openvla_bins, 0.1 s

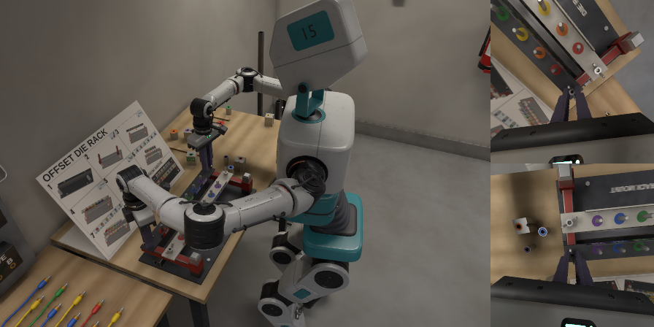R -145 11 1444, 2 77 64, -60 52 -61, 15. L -301 241 1167, 1 77 63, 54 53 -65, 14. Base. Camera 1004, -1 -77 -63

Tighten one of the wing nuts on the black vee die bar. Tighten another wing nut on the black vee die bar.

128 128 128 128 163 156 0 129 128 128 129 162 155 0 128 128 128
